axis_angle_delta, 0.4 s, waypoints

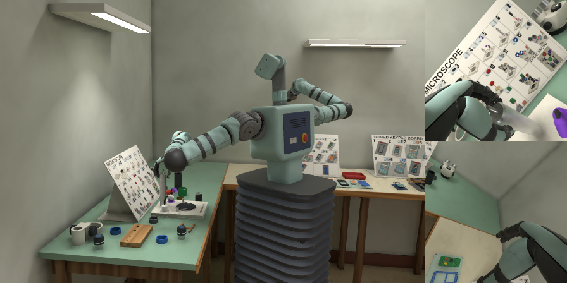R 303 -477 425, 0 0 -100, 100 6 0, 81, tips 13 -10 103, 18 89 104, 3 90 105. L 442 318 173, -1 -1 -100, -85 -52 2, 35, tips 12 -15 104, 20 -63 106, 6 -62 106. Base. Camera -828 1377 631, 66 -73 -17, -74 -67 2

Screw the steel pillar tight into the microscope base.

right position: 0.0 0.0 0.0; rotation: 0.79 -0.56 0.26 0.1; thumb: 0.0 0.0 0.0; index: 0.0 0.0 0.0; middle: 0.0 0.0 0.0
left position: 0.2 -0.1 0.2; rotation: 0.05 -0.03 1.00 14.7; gripper: 1.2; thumb: 0.0 -0.6 0.0; index: 0.0 1.0 0.0; middle: 0.0 0.9 0.0
base: 0.0 0.0 0.0
